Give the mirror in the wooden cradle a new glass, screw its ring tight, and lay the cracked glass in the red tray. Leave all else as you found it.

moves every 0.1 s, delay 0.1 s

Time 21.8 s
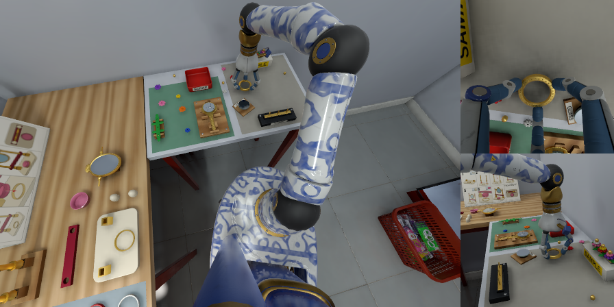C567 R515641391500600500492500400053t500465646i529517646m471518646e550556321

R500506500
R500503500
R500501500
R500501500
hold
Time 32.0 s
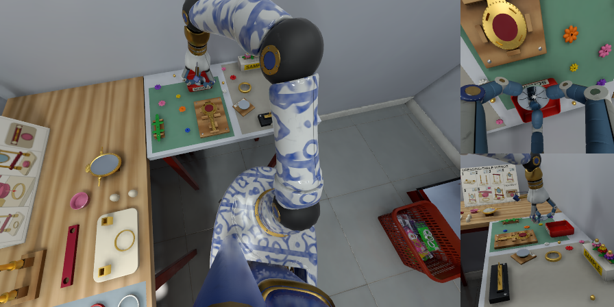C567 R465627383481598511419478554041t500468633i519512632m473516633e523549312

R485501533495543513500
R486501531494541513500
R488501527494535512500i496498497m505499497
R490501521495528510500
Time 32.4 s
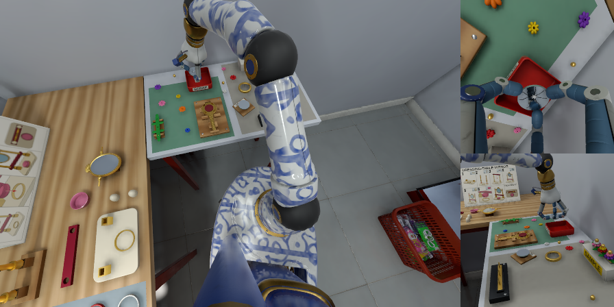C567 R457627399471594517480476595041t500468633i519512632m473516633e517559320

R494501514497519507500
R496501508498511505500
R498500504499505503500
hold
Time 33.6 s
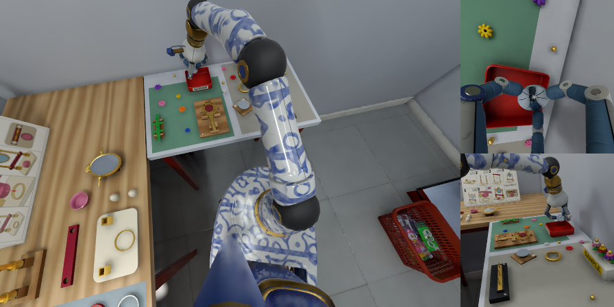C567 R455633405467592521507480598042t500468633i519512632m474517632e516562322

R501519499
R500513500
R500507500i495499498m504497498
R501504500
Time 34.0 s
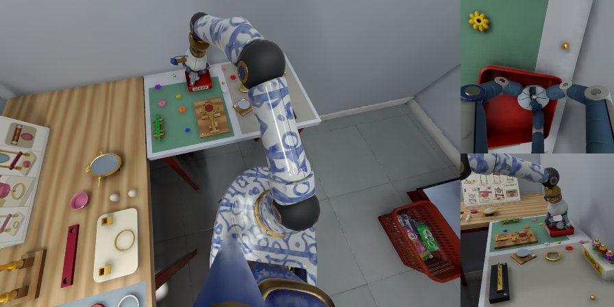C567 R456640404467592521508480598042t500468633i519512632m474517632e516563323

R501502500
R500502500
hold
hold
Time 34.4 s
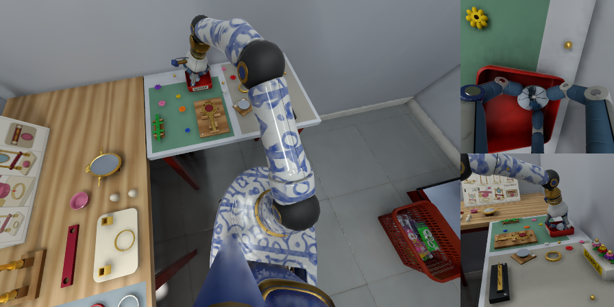C567 R456642404467592521508480598042t500468633i519513632m473516632e516564323

hold
R500501500t500501500i498499499m502499499
Rt500501500i500499500m501500500
Rt500499501i501500500m499500501
R500499500i502501500m498501503
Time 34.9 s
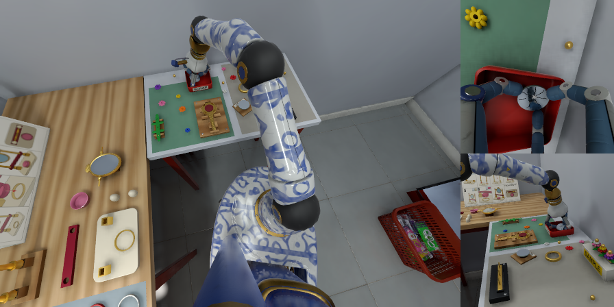C567 R456642405467592521508480598042t500468633i519513632m473517632e516564323

R500494500t500497503i503502500m497501504
R501487499t500496504i504502500m497502504
R505475497i510505504m497501503
R511467493499500499500t500499501i509504505m499500501
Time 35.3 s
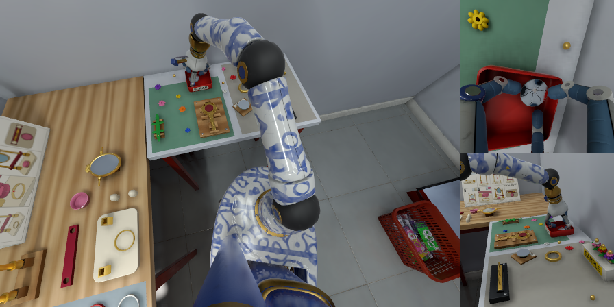C567 R456638404467592521508480598049t500465637i522514632m470518636e517561321

R523469483498498497500
R536477474498496494500i504501502
R544487468497495492500
R546495467496494490500
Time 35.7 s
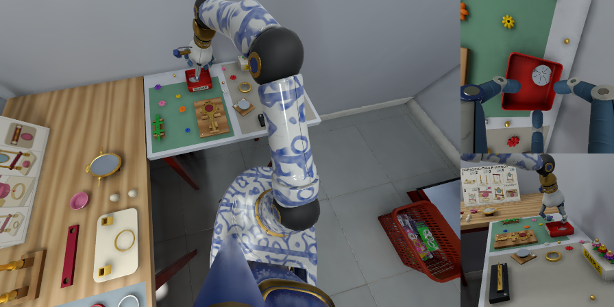C567 R468627396471594518503482598055t500465637i530518637m469518637e524549312

R546499467495493489500
R546499466494492489500
R546500466494492489500
R546500466494492489500
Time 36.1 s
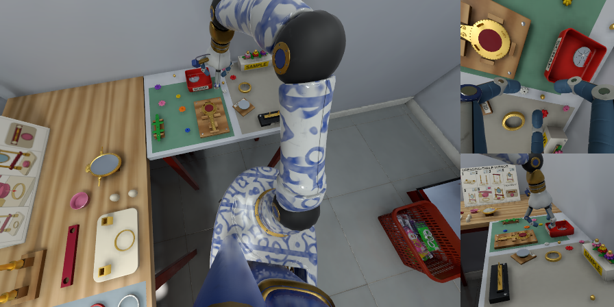C567 R486626383483598512492487599056t500464637i531518637m469518637e529543305

R545501468494493490500
R542504470494494492500
R534508475495495494500
R525512481497496495500
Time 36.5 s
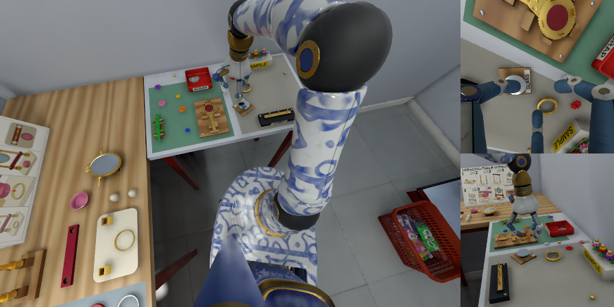C567 R505627370495600503480496598056t500464637i531518637m469518637e534536295

R513513490498498497500
R505511497498499498500
R501506500
hold
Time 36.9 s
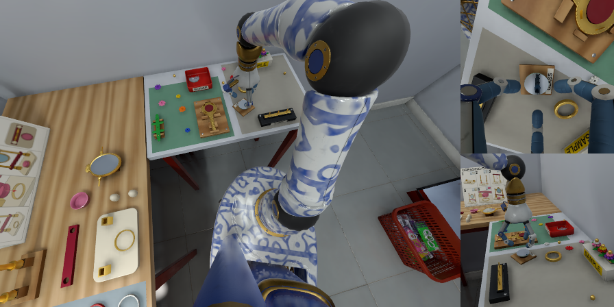C567 R513632364500600500476500597056t500464637i531518637m469518637e535536294

R500500499
hold
hold
R500503500
R501508500
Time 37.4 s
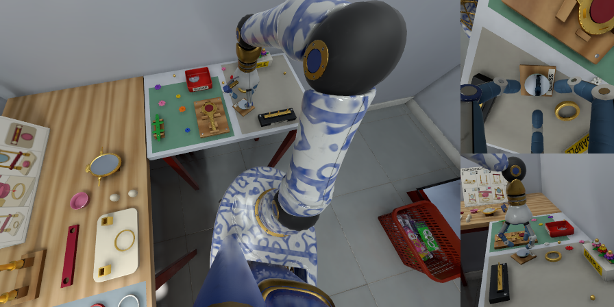C567 R512633364500600500476500597056t500464637i531518637m469518637e535536295

R502512500
R502514500
R501514500
R500512500
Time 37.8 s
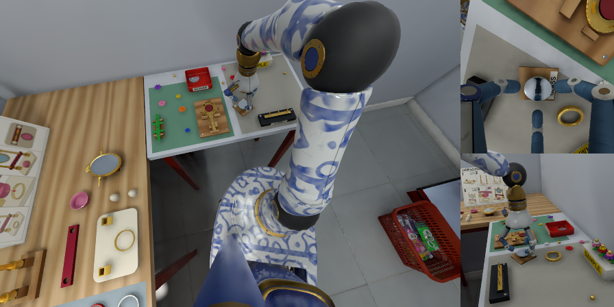C567 R513637364500600500476501597056t500464637i531518637m469518637e535537296

R500508499
R500505500
hold
R500501500
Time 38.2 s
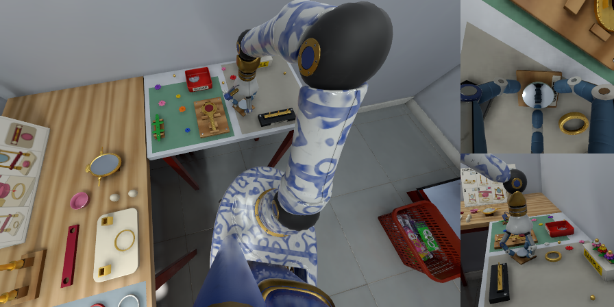C567 R513642364500600500477501597056t500464637i531518637m469518637e534538298

hold
hold
Rt500502498i497499497m502498497
Rt500505496i495497496m504497496
Rt500505496m504497496
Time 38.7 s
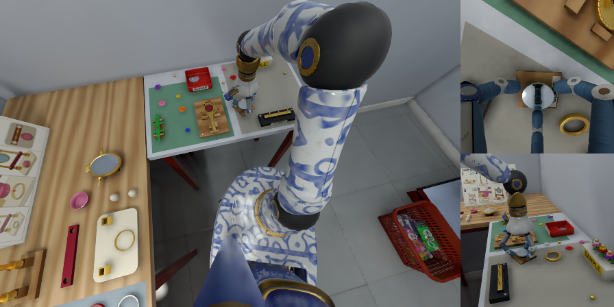C567 R513642364500600500477500597053t500466636i530517636m470517636e534538298

Ri496498498m504498498
Rt500501499i497498499m503498499
Ri495497500m505497500
Rt500501500m502499500
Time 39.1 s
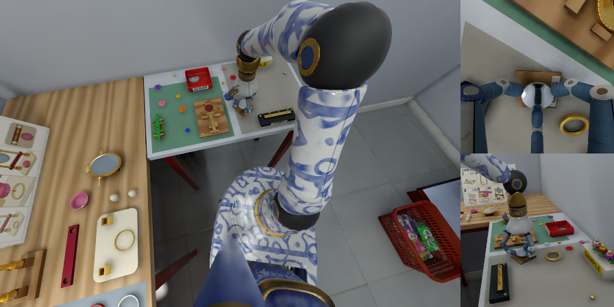C567 R513642364500600500477500597043t500469633i525514633m475514633e534538298

Rt500503500i500500499m500501500
Rm499501500
Rt500499500i497498499m503498499
Rt500500499i494497498m506496497
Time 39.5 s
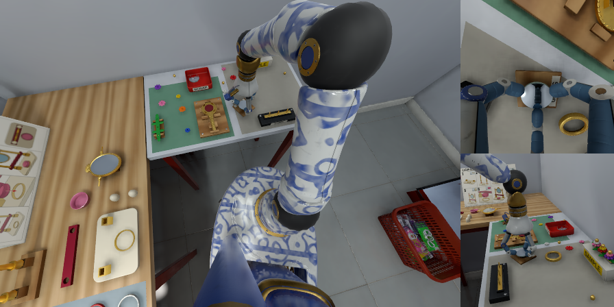C567 R513642364500600500477500597042t500471633i524514632m475515633e534538298

R500499500
R500497500i495498498m505498498
R500494500
R500493500
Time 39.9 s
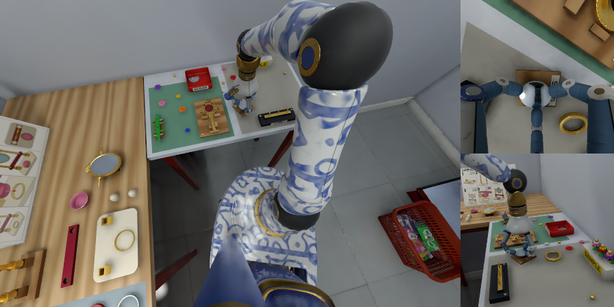C567 R513641364500600500477500597041t500469633i523513632m476513632e534537298

R500491500
R500489500m504498499
R500488500
R500489500
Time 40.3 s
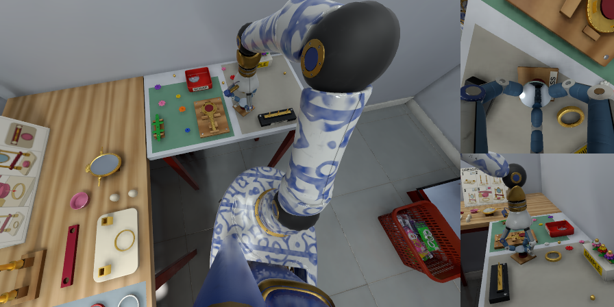C567 R513637364500600500476500597041t500469633i523513632m476513633e535537296

R500493500i496497498
hold
hold
hold
R500493500
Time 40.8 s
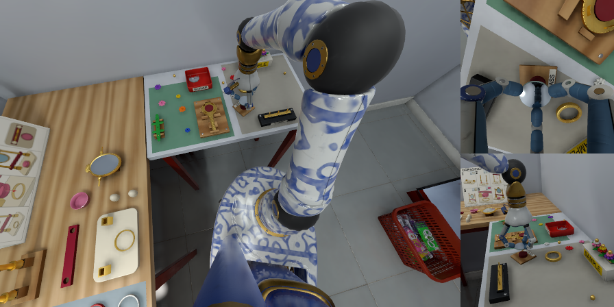C567 R513634364500600500476500597041t500469633i523513632m476513633e535536295

R496486500
R482483498
R466484497i497496499m503498498
R452489496
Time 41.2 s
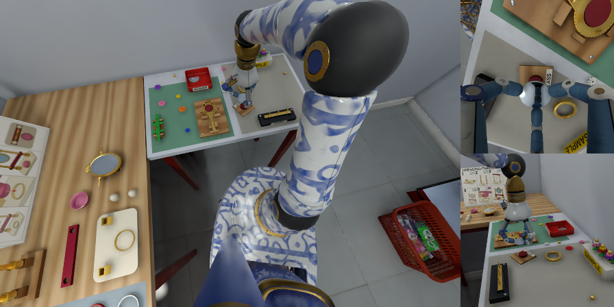C567 R508628364500600500476500597041t500468633i523513632m476513633e533535293

R443496495
R444503495501500500500
R450509495
R464515496
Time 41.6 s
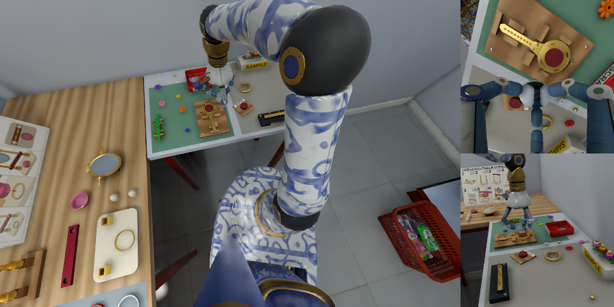C567 R487627362501600500477500597041t500468633i524512633m476513632e527538296

R479520498
R492518499
R498512500500500501500
R500505500
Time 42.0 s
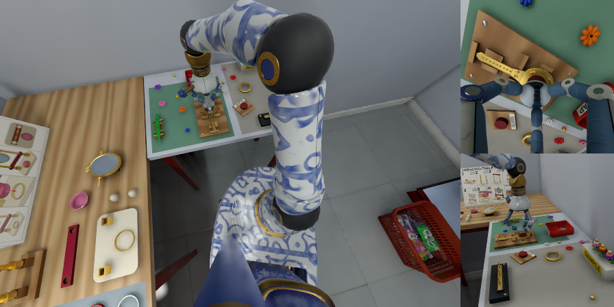C567 R476635360501600500477500597041t500468633i524512633m476513632e521542301

hold
R500500500
Ri496497498m502498499
hold
R501503500
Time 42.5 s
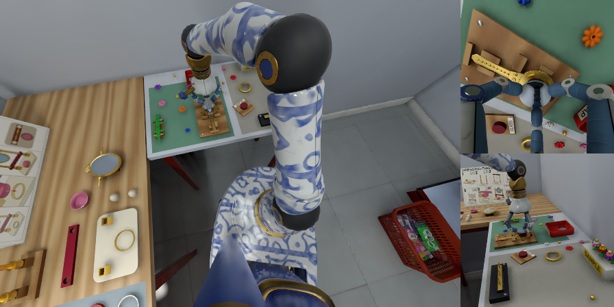C567 R476636360500600500477500597041t500468633i524512633m476513633e521542301

R501507500
R500508500
R500507499
R500506499
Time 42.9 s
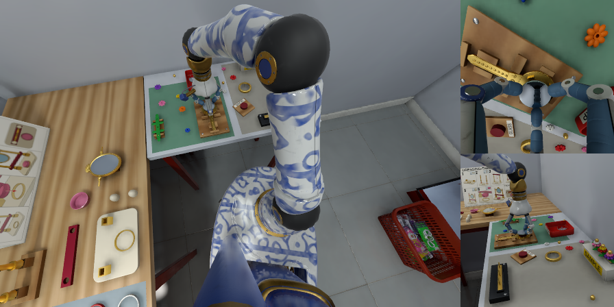C567 R476639360500600500477500597041t500468633i523512633m476513633e521542302

R500505500
hold
hold
Rt500502499i498498499m502498499
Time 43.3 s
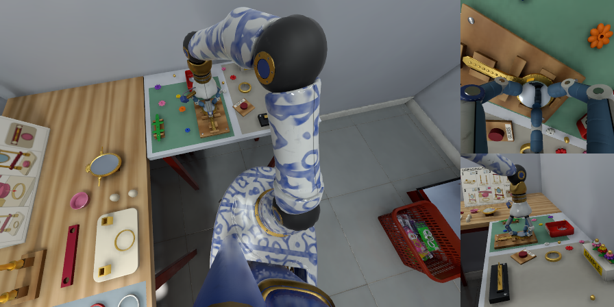C567 R476640360500600500477500597041t500468633i523512632m476513633e520543302

Rt500501500i499499500m501499500
R501500500t500500501i501500500m499500500
R501499500t500499501i501501500m499501500
R500499500t500497503i502501500m498502500
R500497500t500497503i503502500m497502500
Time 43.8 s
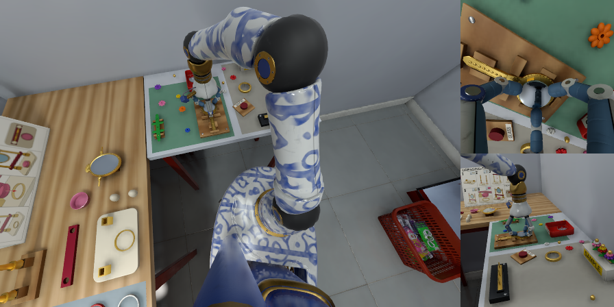C567 R476640360500600500477500597043t500467634i524512632m475513633e520543302

R500493500t500497503i506504503m495503503
R500489500t500500499i505504503m496503503
R500483500t500502498
R500477500t500502498
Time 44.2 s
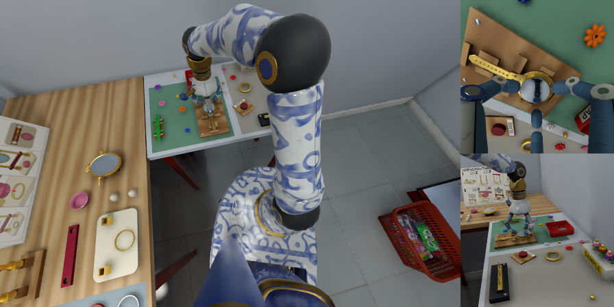C567 R476637360500600500477500597052t500465636i529516635m471516635e521542301

R500479500
R500487500t500499500i500501500
R500494501t500499501
R500498500
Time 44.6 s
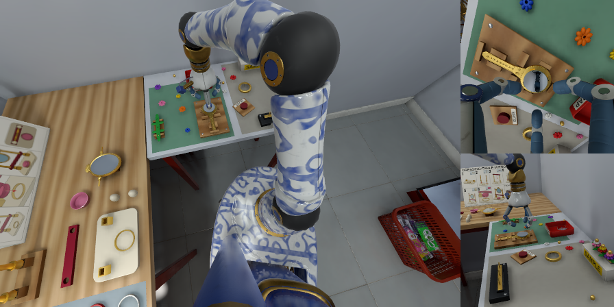C567 R476629360500600500477500597053t500466635i530517635m470517636e522540299

hold
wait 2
Rt500494505i506503505m495504505
Rt500482510i518510511m482511511
Rt500468512i531518512m469518512
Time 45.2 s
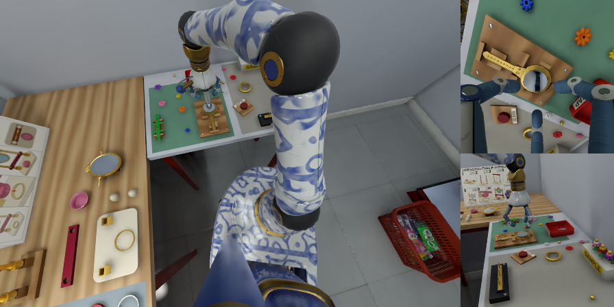C567 R476629360500600500477500597059t500462639i532519638m468519638e522540299

Rt500462506i530518507m469518507
Rt500474501i525514500m475514500
Rt500484498
hold
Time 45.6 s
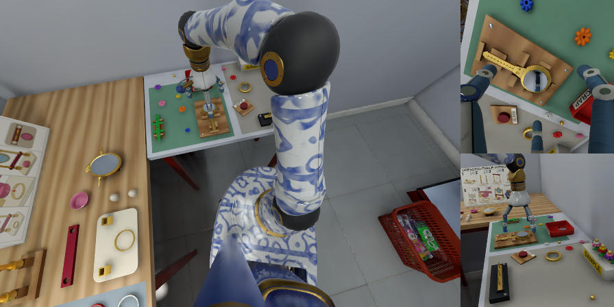C567 R476629360500600500477500597139t500423648i567539648m433539648e522540299

Rt500495499
Rt500498500
Rt500499500
R501500501500499500500t500508500i496498500m504498500
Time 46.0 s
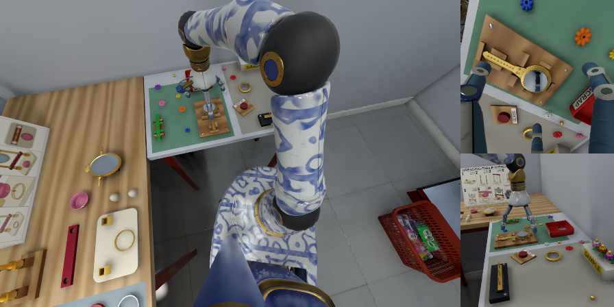C567 R476629360500600500477500597142t500417647i571541646m429541647e522540299

R503499503500494500500t500513500i491495500m508495500
R507499505500487500500t500512500i489494500m510494500
R512499509500476500500t500509500i490494500m510495500
R517499513499466500500t500506500i490494500m510495500
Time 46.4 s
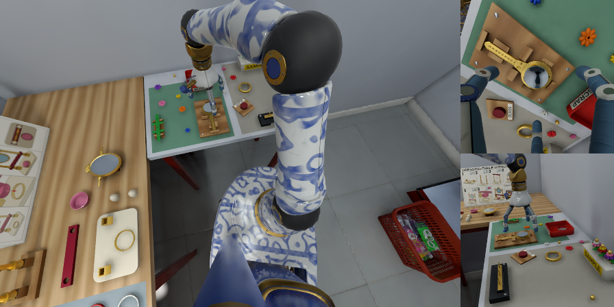C567 R478629362500600500463500593125t500430647i561535647m439535647e523540299

R522499517499458500500t500505500i490494500m510495500
R524498519500453500500t500505500i490494500m510494500
R525498519500451500500t500506500i496498500m509494500
R525498519499451500500t500507500i496498500m504497500
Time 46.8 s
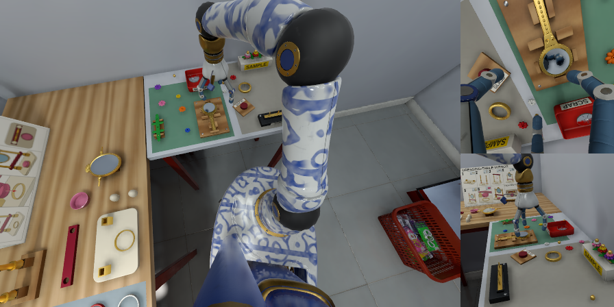C567 R489628371500600500410500543101t500438647i549528647m452528647e530542304

R524498520499452500500t500508500i496498500m503498500
R525498520500451500500t500503500i498499500
R525499519500451500500t500506500i487492499m514492499
R524499519500451500500t500500499i499499500m501499500
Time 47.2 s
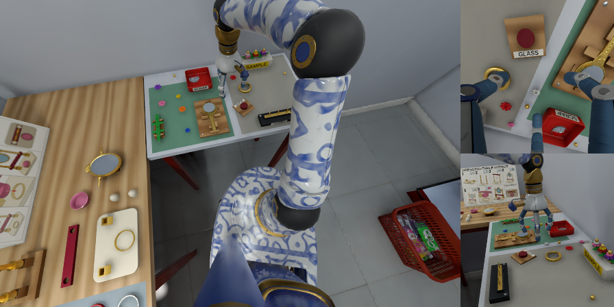C567 R500627379500600500404500472089t500445647i545526647m456525647e537545310

R524500519499451500500t500503500m499501500
R525500519499451500500
R524502519500453500500t500502500
R521505517500456501500
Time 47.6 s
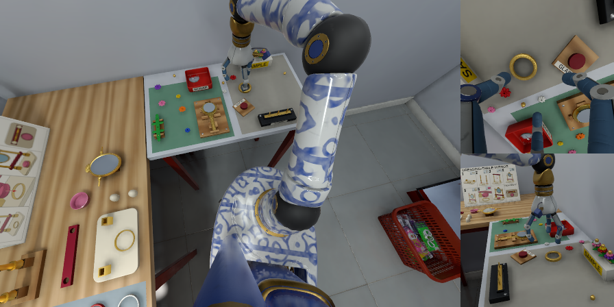C567 R509628387500600499440500420088t500447647i545525647m456526647e543549315

R515510512500463500500
R509512507501471500500
R503509502501481500500
R502506500500489500500
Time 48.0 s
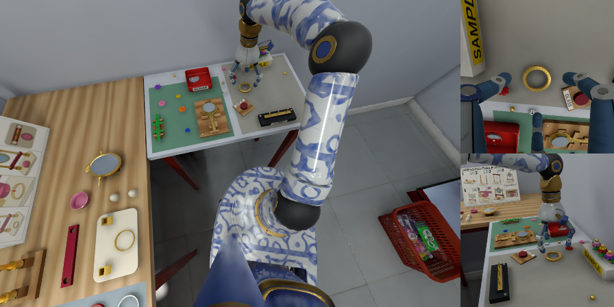C567 R515632391500600500487500401088t500448647i545526647m455526647e549553319

hold
hold
hold
R499504500500500500500t500504500i496498500m503498500
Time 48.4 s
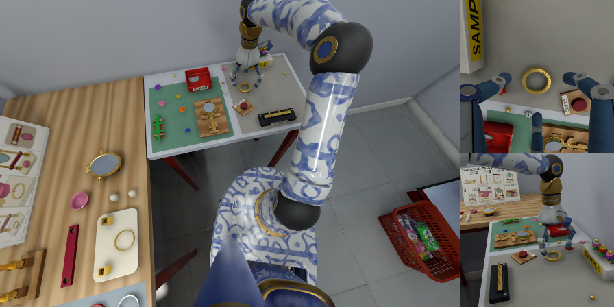C567 R515633391500600500493500400088t500448647i545526647m455526647e549554319

R499509501t500510500i492496500m508495500
R500513501t500504500i495497500m505497500
R500516500t500514498i482490497m518490497
R500515500t500503500i497499500m502499500
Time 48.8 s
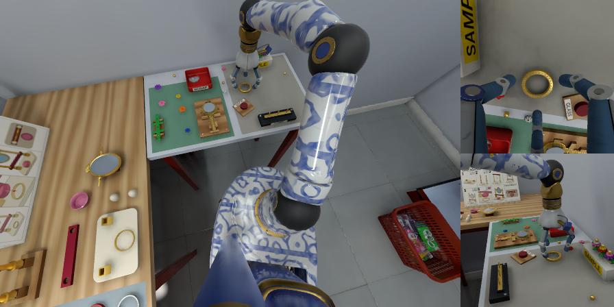C567 R515638392500600500493500400070t500456646i537521646m463521646e550556321

R500513500t500509499i490495498m510494498
R501510499t500498501i504503501m496502501
R501506500
R500502500i505503501m495503501
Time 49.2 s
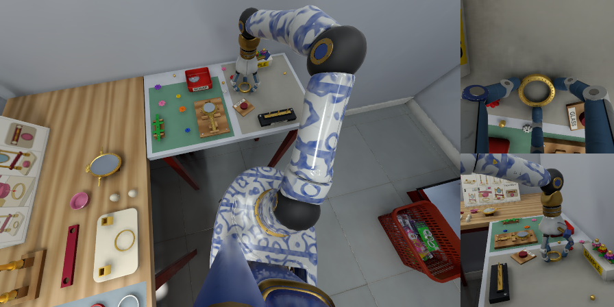C567 R515642392500600500493500400060t500461646i532519646m468518646e550557322

Rt500498500m495503501
Rt500498500i501500500m495503501
Ri501500500m495503501
Rt500502500i498499500m500500501
Rt500505500i496498500m503498501
R500500500
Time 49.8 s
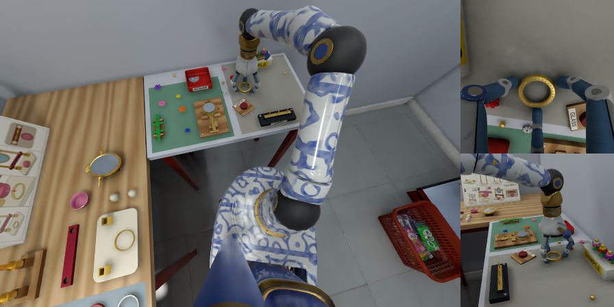C567 R515642392500600500493500400064t500459646i535520646m466520646e550557322

Rt500505500i496497500m504498500
Rt500505500i496497500m504497500
Rt500505500m504497500
Rt500501500i500499500m501499500
Rt500506498i492495498m509495498
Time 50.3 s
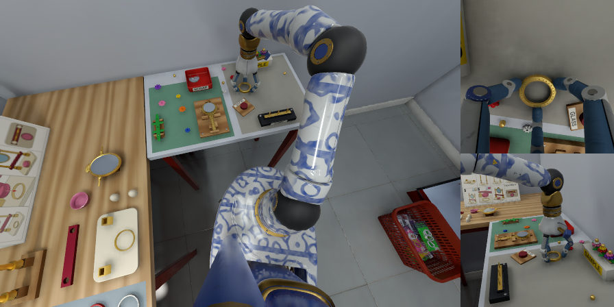C567 R515642392500600500493500400056t500465647i531518647m469518647e550557322

Rt500513496i484490494m517490494
R500499500t500517494i478487491m521488491
R500496500m520488492
R500491500
R500487500
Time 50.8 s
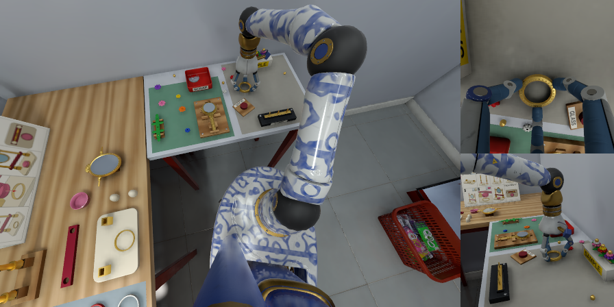C567 R515641392500600500493500400053t500466646i530517646m471517646e550556321

R500486500
R500487500
R500491500
R500497500
